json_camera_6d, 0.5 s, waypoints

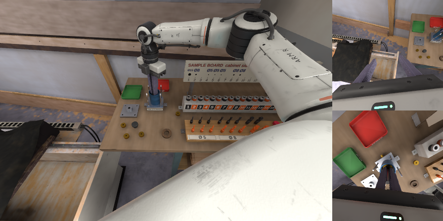R -63 -101 583, 0 64 77, 75 51 -43, 11. L -447 10 206, -14 19 97, 96 -23 18, 85. Base. Head -26 50. Camera 489, 0 -64 -77
{"right": {"position": [-0.063, -0.101, 0.583], "rotation": [0.664, -0.574, 0.480, 0.748, 0.507, -0.429], "gripper": 0.011}, "left": {"position": [-0.447, 0.010, 0.206], "rotation": [-0.253, -0.956, 0.147, 0.957, -0.226, 0.181], "gripper": 0.085}, "base": [0.000, 0.000, 0.000], "head": [-0.462, 0.874]}

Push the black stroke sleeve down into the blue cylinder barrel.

{"right": {"position": [-0.063, -0.075, 0.613], "rotation": [0.663, -0.576, 0.479, 0.749, 0.506, -0.427], "gripper": 0.000}, "left": {"position": [-0.446, 0.012, 0.205], "rotation": [-0.254, -0.956, 0.149, 0.957, -0.226, 0.180], "gripper": 0.085}, "base": [0.000, 0.000, 0.000], "head": [-0.462, 0.873]}
